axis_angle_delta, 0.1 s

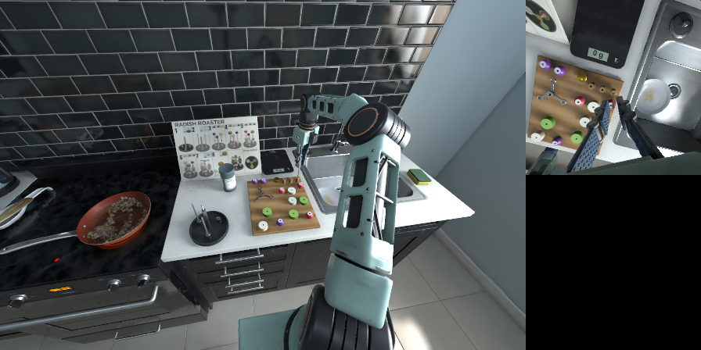R 651 -150 139, 1 0 -100, 53 -85 0, 18. Base. Camera 3 123 670, 74 -11 -67, -14 -99 0

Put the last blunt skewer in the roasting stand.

position: 0.0 0.0 0.1; gripper: 0.0
base: 0.0 0.0 0.0
